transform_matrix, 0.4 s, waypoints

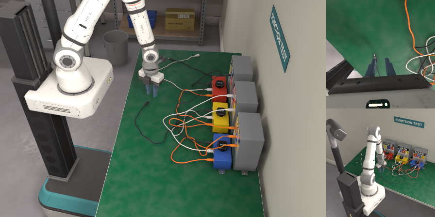R 383 109 70, 1 0 -100, 94 -33 1, 25. Base. Camera 719 -1058 1090, -17 71 -68, 97 23 0
matrix: 0.333 0.943 0.009 0.383 0.943 -0.333 0.000 0.109 0.003 0.009 -1.000 0.070; gripper: 0.025
base: 0.000 0.000 0.000

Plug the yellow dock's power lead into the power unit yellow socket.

matrix: 0.274 0.962 0.006 0.363 0.962 -0.274 0.000 0.107 0.001 0.006 -1.000 0.062
